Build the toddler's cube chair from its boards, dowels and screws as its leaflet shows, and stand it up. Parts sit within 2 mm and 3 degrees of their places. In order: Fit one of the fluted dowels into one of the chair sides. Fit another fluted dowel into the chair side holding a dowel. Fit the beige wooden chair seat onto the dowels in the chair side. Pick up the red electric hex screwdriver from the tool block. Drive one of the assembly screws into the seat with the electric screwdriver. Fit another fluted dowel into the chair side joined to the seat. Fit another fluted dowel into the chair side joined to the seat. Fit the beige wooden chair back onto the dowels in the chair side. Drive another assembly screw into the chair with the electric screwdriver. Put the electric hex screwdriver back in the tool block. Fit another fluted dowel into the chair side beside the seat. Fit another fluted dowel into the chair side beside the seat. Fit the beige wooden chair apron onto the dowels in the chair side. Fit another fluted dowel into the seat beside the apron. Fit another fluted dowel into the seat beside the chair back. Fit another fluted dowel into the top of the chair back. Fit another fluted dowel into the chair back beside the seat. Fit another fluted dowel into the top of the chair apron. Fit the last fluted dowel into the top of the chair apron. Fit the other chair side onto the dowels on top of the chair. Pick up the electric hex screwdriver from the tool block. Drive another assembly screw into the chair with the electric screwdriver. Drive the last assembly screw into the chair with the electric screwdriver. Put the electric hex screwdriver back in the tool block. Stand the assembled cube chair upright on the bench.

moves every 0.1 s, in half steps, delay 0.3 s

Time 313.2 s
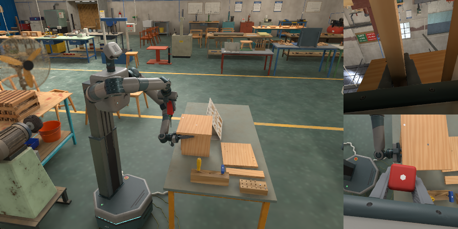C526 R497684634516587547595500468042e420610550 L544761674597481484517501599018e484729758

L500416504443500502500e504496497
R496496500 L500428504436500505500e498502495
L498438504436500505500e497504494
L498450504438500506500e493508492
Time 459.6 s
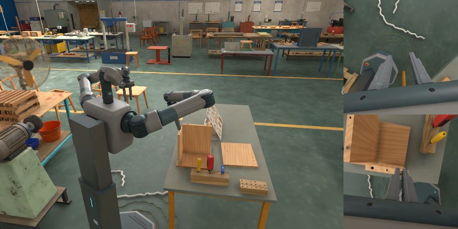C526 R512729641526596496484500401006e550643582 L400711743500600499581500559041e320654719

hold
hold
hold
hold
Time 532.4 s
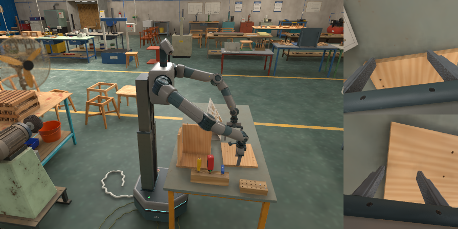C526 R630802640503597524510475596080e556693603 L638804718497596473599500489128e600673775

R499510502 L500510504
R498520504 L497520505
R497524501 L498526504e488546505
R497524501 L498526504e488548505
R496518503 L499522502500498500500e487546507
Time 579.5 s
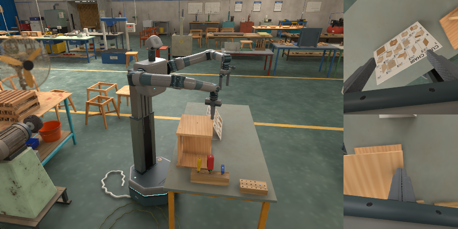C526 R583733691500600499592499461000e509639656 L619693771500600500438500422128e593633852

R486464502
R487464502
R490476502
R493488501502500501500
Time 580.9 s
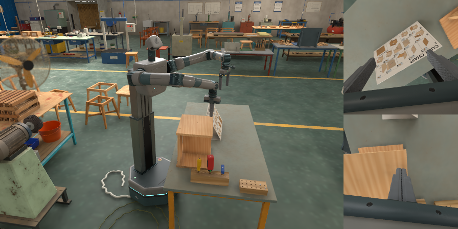C526 R580727691500600500592500461000e506635654 L618693771500600500438500422128e593633852

B501499500
B507494500
B517485500
B528475499
B536467499
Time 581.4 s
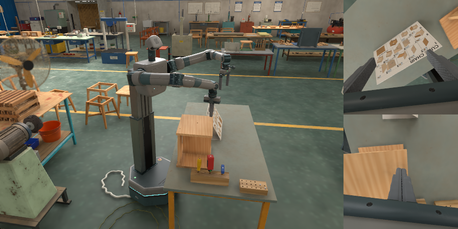C526 R580727691500600500592500461000e506635653 L619693771500600500438500422128e593633852

B542461499
B546458499
B546458498
B544461499
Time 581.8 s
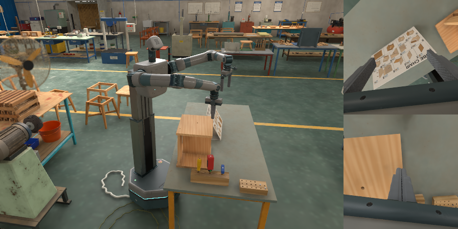C526 R582727678500600500592500461000e508635639 L621693758500600499438499422128e595633837

B538466499
B531472499
B521480499
B511490500
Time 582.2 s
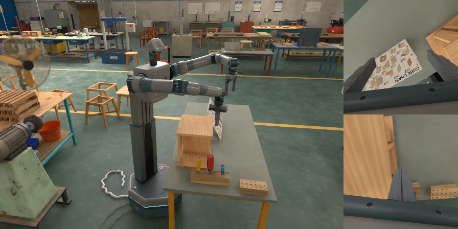C526 R586727650500600501592500461000e512635614 L625693730500600500438500422128e599633812

hold
hold
hold
hold
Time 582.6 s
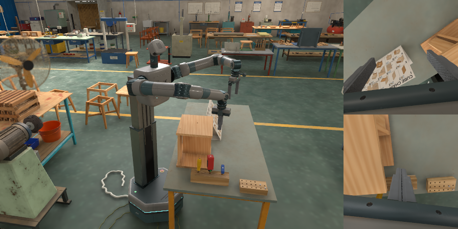C526 R588727637500600501592500461000e514634601 L627693716500600500437500422128e601633799

hold
hold
hold
hold
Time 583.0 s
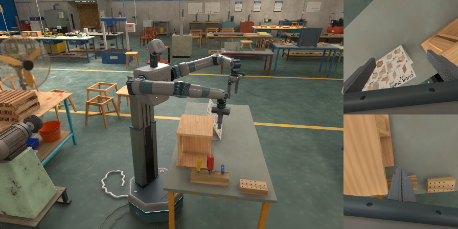C526 R588726639500600500592500461000e514635601 L627693719500600499438499422128e601633799

hold
hold
hold
hold
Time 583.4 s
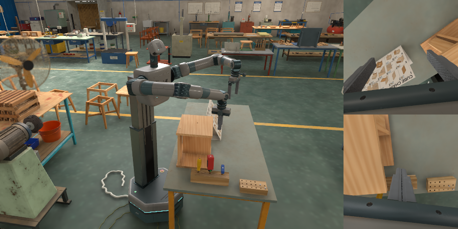C526 R588727637500600500592500460000e514635601 L627693717500600500437500422128e602633798

R492496489503498499540
R487494477505498498540
R478488455512494495540
R470484432519492494540
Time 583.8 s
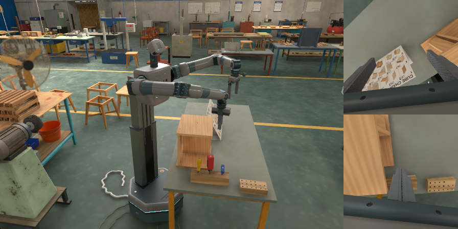C526 R588727638500600500592500460000e514635601 L627693718500600500437500422128e602633799

R461482410524490492500 L496496500
R455482396529488492500
R452494389530488491500
R452510389530488491500
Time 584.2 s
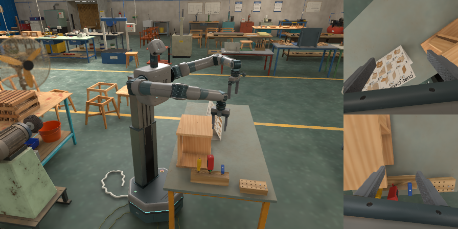C526 R585725632502600506593500463080e508635593 L627693718500600500437500422128e602633799

R456538398527488491500
R458562408526488493500
R461580414523490494500
R464588418522490493500
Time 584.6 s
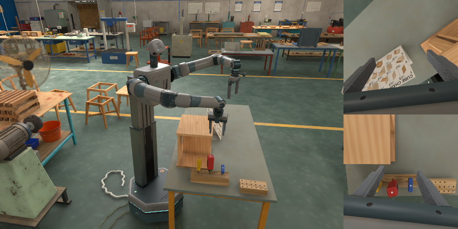C526 R578724614506597523595501470080e492641578 L627692717500600500437500422128e601633799

R465592419520492492500
R465592423519492494500
R468590436516492495500
R473584457513494496500
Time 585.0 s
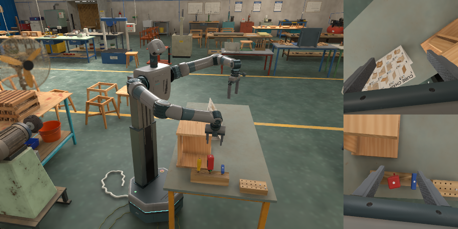C526 R572736598508592537597501477080e482655571 L627693718500600500438500422128e601633799

R484568483509496496500
R493546501
R498524508
hold
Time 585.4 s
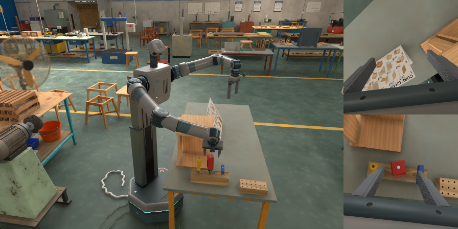C526 R567752587508587548598500482080e480669572 L627692717500600500437500422128e601633799

hold
hold
hold
hold
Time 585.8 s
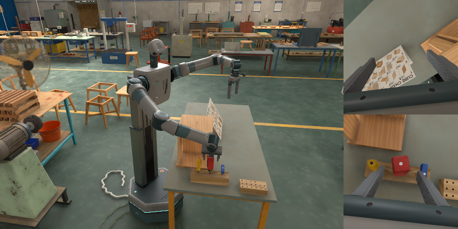C526 R566758587509586550598500482080e480674573 L627693718500600500437500422128e601633799

hold
R500498500
hold
hold
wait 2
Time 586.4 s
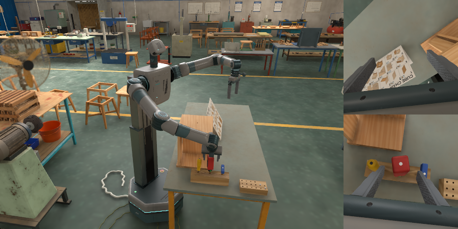C526 R566758587509586549598500482080e480674573 L627693718500600500437500422128e601633799

R496500503500494500500
R495506506500488500500
R496514512500476500500
R496524516500466500500
R496536521500464500500
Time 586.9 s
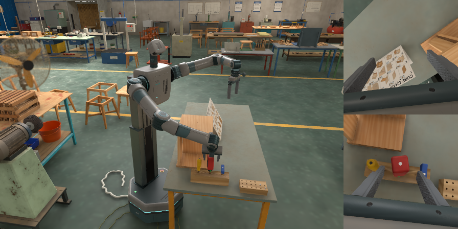C526 R566759587508586550599500484080e481674573 L627693718500600500437500422128e601633799

R494546529499470502500
R494554533499482502500
R493556535
R492546528498498499500
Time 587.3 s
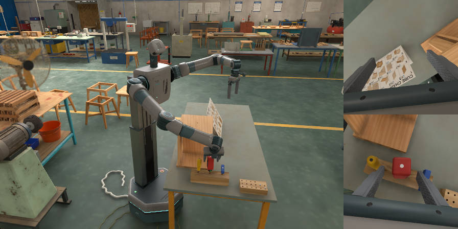C526 R566763590499586551600500502080e488677578 L627693718500600500437500422128e601633799

R493534521
R494518511
hold
hold
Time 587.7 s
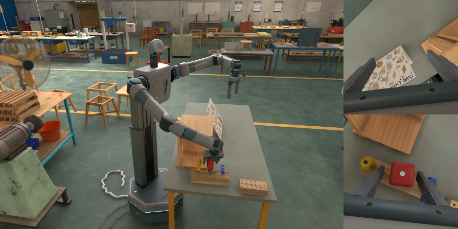C526 R566773595496586550600501508080e492682583 L627693718500600500437500422128e601633799

R497498501
R497498501500500500460
R497496501500500500460
R496496500501500498460
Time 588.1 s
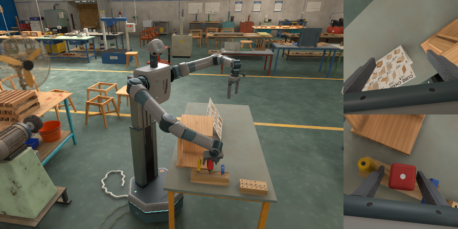C526 R566775596496587550600500508080e492684584 L627693718500600500437500422128e601633799

R494498499500500500490
R494492499500500500490
R496482500500500500490
R496462500
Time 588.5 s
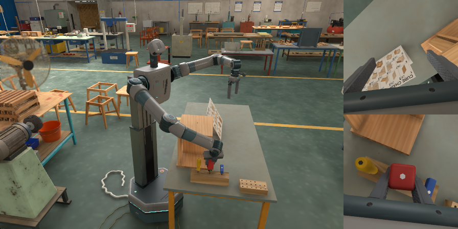C526 R566774596496587550600500508042e492684584 L627693718500600500437500422128e601633799

R496438500
R496420500
R496406500
R496404500
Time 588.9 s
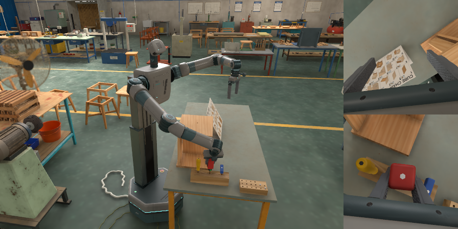C526 R566772596497587550600500508042e491683582 L627693717500600500437500422128e601633799

R497406501
R497420501
R497438501
R496460500
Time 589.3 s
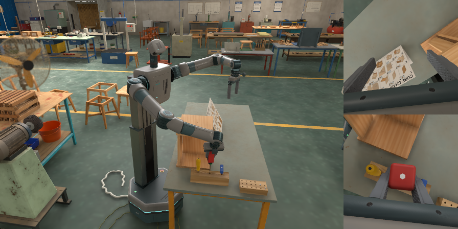C526 R566757596496587550600500507042e487674577 L627692718500600500437500422128e601633799

R496478500
hold
hold
hold
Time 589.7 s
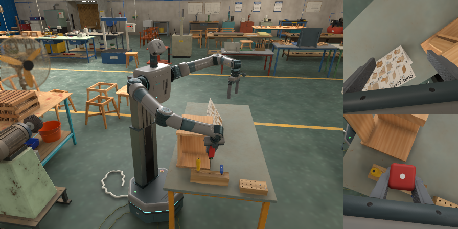C526 R566747596496587550600500508042e486668575 L627693718500600500437500422128e601633799

R497484501
R497468501
R497436501
R497408501e505448494
R497382501
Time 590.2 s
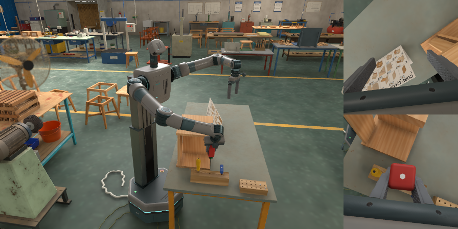C526 R566746596496587550600500508042e486667575 L627693718500600500437500422128e601633799

R496370500
R496372500
R496380500
R496406500
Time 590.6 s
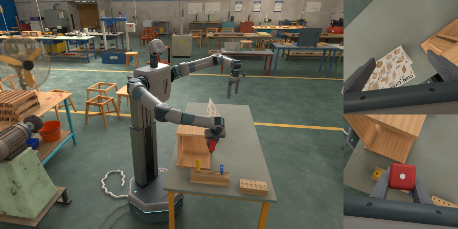C526 R566731596496587550600500508042e484659573 L627693718500600500437500422128e601633799

R497434501
R496464500
hold
hold
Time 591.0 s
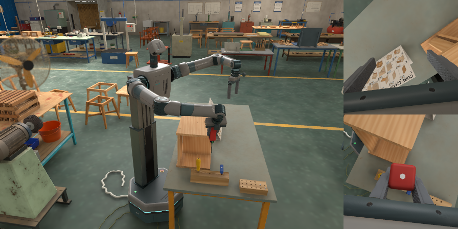C526 R566712596496587550600500508042e483649572 L627693718500600500437500422128e601633799

hold
hold
B500498505
B499495513
B497491523
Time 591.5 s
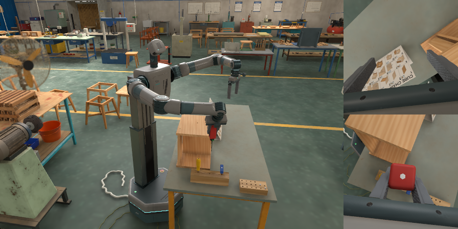C526 R566709596496587550600500508042e483647572 L627693717500600500437500422128e601633799

B496487532
B496483541
B496480549
B495478556
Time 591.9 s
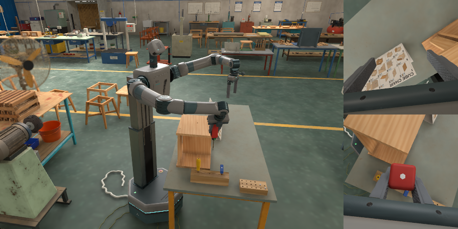C526 R570710600494586550599500512042e487647571 L625693724500600500441500419128e597633803

B494475563
B494472569
B494470575
B494469578
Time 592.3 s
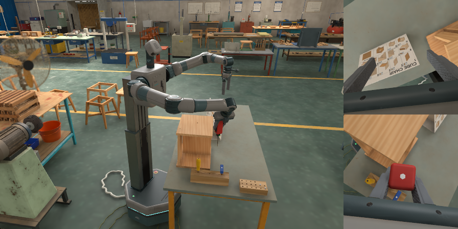C526 R580710613486587548596500527042e501647572 L616692744500600500454500411128e578633817

B493468581
B493467583
B494466584
B494466583
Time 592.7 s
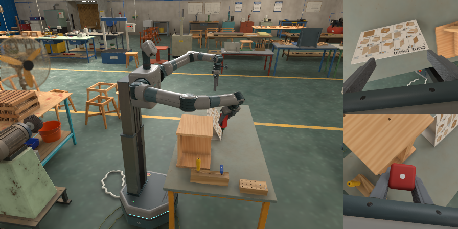C526 R591709635476587544588500548042e522647578 L597693771500600500475500403128e545633833

B493468581
B493469579
B494470575
B495472570
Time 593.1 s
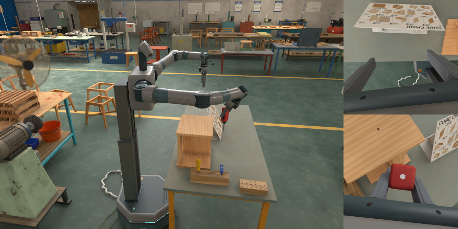C526 R597709662466587537573500568042e545647589 L570693795500600500499500400128e505633843

B495475564
B495477557
B495480550
B496483542
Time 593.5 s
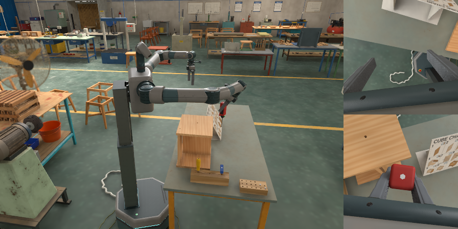C526 R597709686459587529557500582042e562647605 L542692810500600500521500402128e467633842

B497487533
B498491524
B498495514
hold
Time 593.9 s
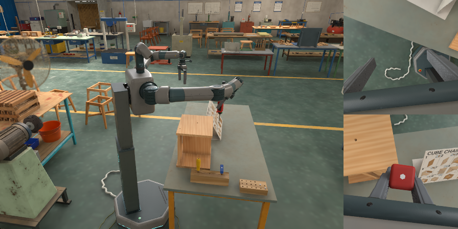C526 R595709701455587523545500589042e572647617 L523693816500600500534500406128e442633837

hold
hold
R500498487500496500500
R504502475500490500500
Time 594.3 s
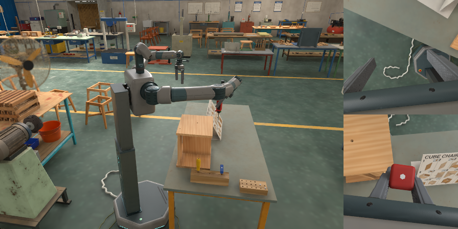C526 R594710705455587521542500591042e574647621 L518693818500600500538500407128e434633835

R513510453500478500500
R522516431500466500500
R531524406500452500500
R537530386500442500500
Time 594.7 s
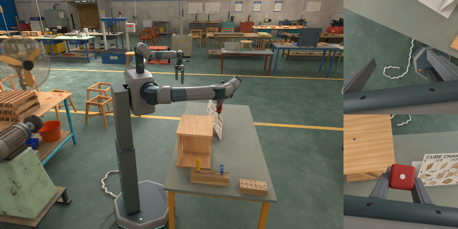C526 R594710703454587519539500592042e574647620 L517693818500600500537500407128e434633835

R540534374500436500500
R543534369499434497500
R546534368499432497500
R547534367499432497500
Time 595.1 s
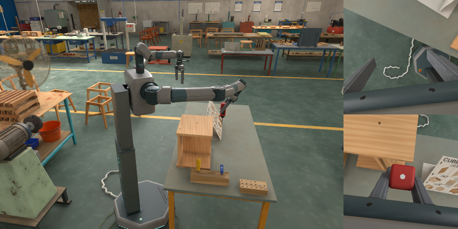C526 R600715687450586506512500599042e574649621 L518693818500600500537500407128e434633835

R548534367500432500500
R548534367498432499500
R551534367498432499500
R550534368498432499500
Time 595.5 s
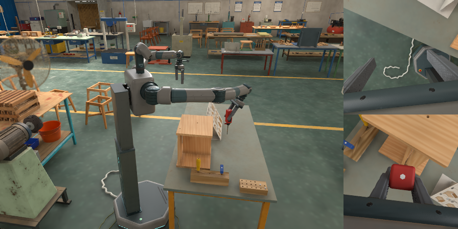C526 R608721666452587487473499596042e574652620 L518693818500600500537500407128e434633835

R552534369501432498500
R552534369501432498500
R554534370501432498500
R555534373498432499500
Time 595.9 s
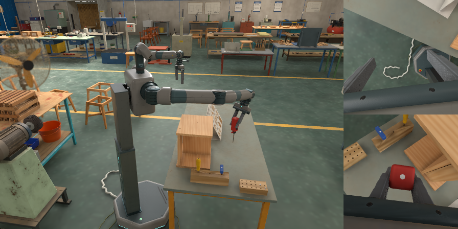C526 R617728644461587469438500578042e574653616 L518693818500600500537500407128e434633835

R555534373498434499500
R555534377499434497500e489500434
R555532377501434498500e486498427
R554532379501432498500e483500424
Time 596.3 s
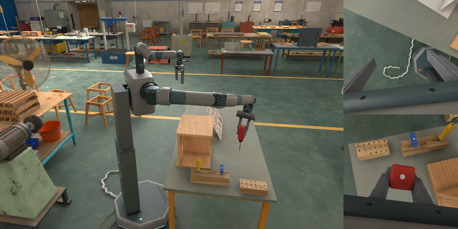C526 R626734622476587457412500547042e573654605 L518692817500600500537500407128e434633835

R554532379500432500500e479502424
R554534379500432500500
R555534380501434498500
R554534384501434498500
